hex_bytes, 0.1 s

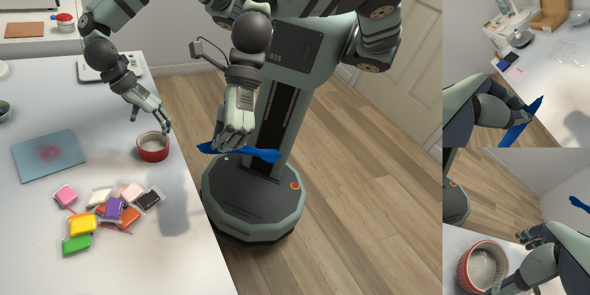R -127 516 591, 1 100 0, 97 -1 -23, 81, tips 13 -10 103, 18 88 105, 4 89 106, -11 86 103. L 35 377 386, -29 96 -3, -23 -4 97, 0, tips 13 -30 106, 18 -39 105, 5 -39 104, -10 -38 102. Camera 623, 8 70 71, 99 -11 0

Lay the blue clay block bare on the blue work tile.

7FD80A7FF80080080000080084F8158017D08097FE7E27F48087DE8047FE8068097F77FB81BFFF800800800800800800800800800800800800
